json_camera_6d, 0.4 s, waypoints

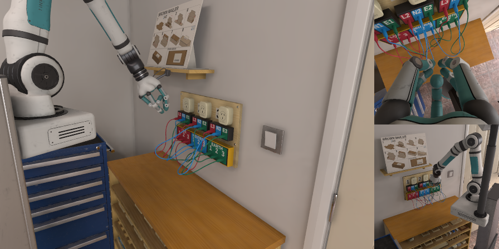R -107 -66 990, 47 82 33, -55 57 -61, 21, tips 0 -18 147, 17 -5 147, 10 13 147, 12 -17 93, -16 -4 147. Camera 593, 2 -97 -26
{"arm": {"position": [-0.107, -0.066, 0.990], "rotation": [0.686, -0.102, -0.720, -0.553, 0.570, -0.608], "gripper": 0.021, "thumb": [0.000, -0.018, 0.147], "index": [0.017, -0.005, 0.147], "middle": [0.010, 0.013, 0.147], "ring": [0.012, -0.017, 0.093], "little": [-0.016, -0.004, 0.147]}}

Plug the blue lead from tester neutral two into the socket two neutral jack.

{"arm": {"position": [-0.108, -0.066, 0.989], "rotation": [0.691, -0.091, -0.717, -0.560, 0.561, -0.610], "gripper": 0.021, "thumb": [0.000, -0.018, 0.147], "index": [0.017, -0.005, 0.147], "middle": [0.009, 0.014, 0.146], "ring": [0.013, -0.017, 0.093], "little": [-0.016, -0.005, 0.146]}}
